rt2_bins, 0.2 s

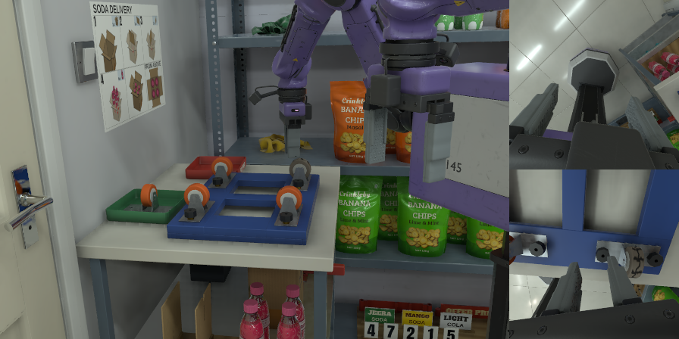R 172 -507 138, 1 0 -100, -40 -92 -1, 36. L 356 46 265, 0 0 -100, 0 -100 0, 94. Base. Camera 822 514 447, -45 -85 -28, -88 48 -3

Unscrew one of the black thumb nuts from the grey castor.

0 121 125 125 129 129 75 157 128 128 128 128 128 128 0 128 128 128
